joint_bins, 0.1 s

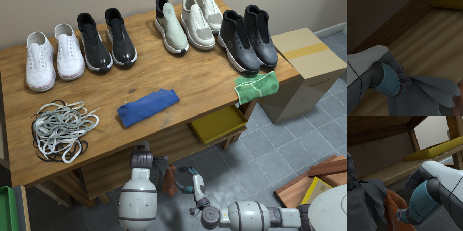R joints 56 14 -65 95 -63 -69 144, 695 118 305, 75 43 -50, 63 -71 32, 48, tips 21 24 153, 30 92 154, 6 93 154. L joints 69 34 -25 100 30 -73 17, 833 245 381, -6 1 -100, -98 18 6, 0, tips 19 -52 153, 31 -60 154, 6 -61 154. Torso joints 90. Base. Camera 342 345 1495, 50 -25 -83, -43 -90 1

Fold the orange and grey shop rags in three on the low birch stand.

128 127 128 127 128 128 128 96 128 131 128 128 124 128 128 125 128 128 128 128 128 128 128 128 0 128 128 128 128 128 128 128 128 128 128 128 128 128
